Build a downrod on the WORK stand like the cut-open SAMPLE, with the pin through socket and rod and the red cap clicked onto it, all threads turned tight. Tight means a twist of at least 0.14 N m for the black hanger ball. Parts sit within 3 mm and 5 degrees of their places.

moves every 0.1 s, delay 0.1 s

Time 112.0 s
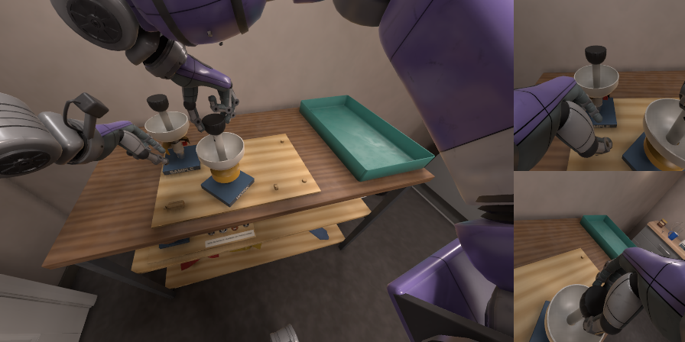C547 R477551337500600502578499562045t514512624i524572625m506573625r490541560e530492311 L445566326546585526549500413016t515475624i515431626m507456574r490460566e386535234 E476547

R502500500499495500500t500499500i500502500m500502500
R500500500500476500500t500498500i500502500m500502500
R499500500500456500500t500495500i500507500m500507500
R501500500500446500500t501497500i500508500m500507500r500500502e546497504
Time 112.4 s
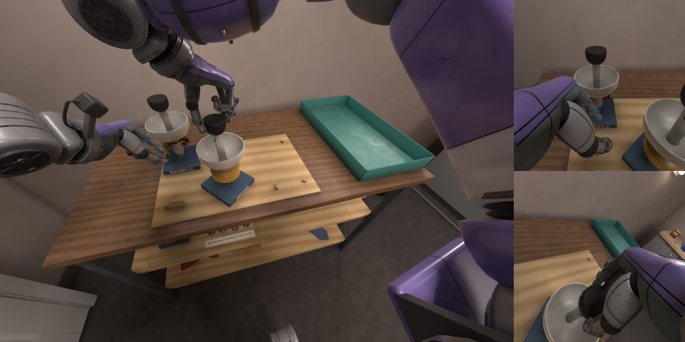C547 R477551337500600500562500579049t514511624i524574625m506575625r490541561e534492312 L445566326546585526549500413016t515475624i515431626m507456574r490460566e386535234 E476547

R501500500500444501500t501500500r500500503
R500500500500444501500t501503500i499503500r500500504
R500500500500443500500
R500500500500444500500t500503500e548520500
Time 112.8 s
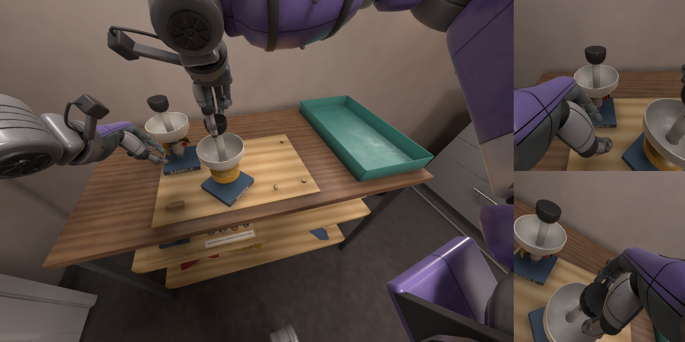C547 R477551336500600500485500599057t515510624i524581625m506582625r490541565e554494314 L445567326546585526549500413016t515475624i515431626m507456574r490460566e386535234 E476547

R501500500499443501500
R500500500499446501500t500501500
R500499501500450501500t500501500i500499500m500499500
R500500502500465501500t500505500i500495500m500495500
